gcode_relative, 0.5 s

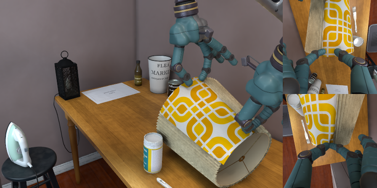R 874 -416 285, 15 33 -93, 99 -11 12, 0, tips 0 -15 230, 37 124 232, 0 8 232, -37 125 232. L 885 -152 369, 17 -13 -98, -97 13 -18, 33, tips 0 32 231, 37 -164 207, 0 -29 234, -37 -164 206. Camera 218 -771 662, 52 77 -38, 83 -56 0

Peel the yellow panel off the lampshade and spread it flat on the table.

T1 G91 G1 X0.3 Y0.1 Z-0.2
T2 G91 G1 X5.2 Y-0.9 Z2.2 A0.2 B1.7 C0.2 S0.0
T2 M100 (thumb) 0.0 -13.4 -3.0
T2 M100 (index) 0.0 17.9 13.7
T2 M100 (middle) 0.0 15.7 -6.1
T2 M100 (ring) 0.0 17.8 13.2
